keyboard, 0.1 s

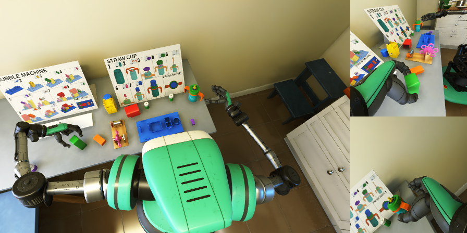R 206 925 596, -89 24 40, 41 1 91, 81, tips 15 -1 124, 21 95 125, 4 95 125, -13 95 122, -27 93 108. L -521 954 332, 41 86 -32, -62 1 -78, 62, tips 15 -8 124, 23 -85 125, 7 -85 125, -10 -40 66, -22 -39 59. Base. Camera 1849, 0 90 44, 100 0 0

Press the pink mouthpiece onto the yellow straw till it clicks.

L> r1 i2 j3
